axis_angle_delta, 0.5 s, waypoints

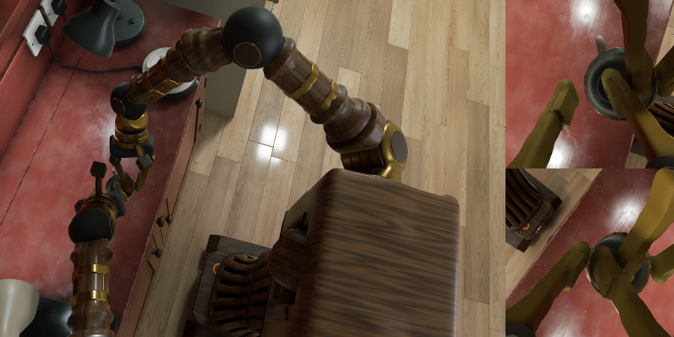R 494 -114 151, -14 55 -82, 92 37 9, 3. L 542 -83 151, 20 -53 -82, -86 -50 11, 26. Camera 318 124 1037, -8 -37 -93, -96 -22 17

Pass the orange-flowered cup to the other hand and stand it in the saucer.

right position: 0.0 0.0 0.0; gripper: 0.0
left position: -0.4 1.4 2.7; rotation: -0.36 0.89 -0.30 0.2
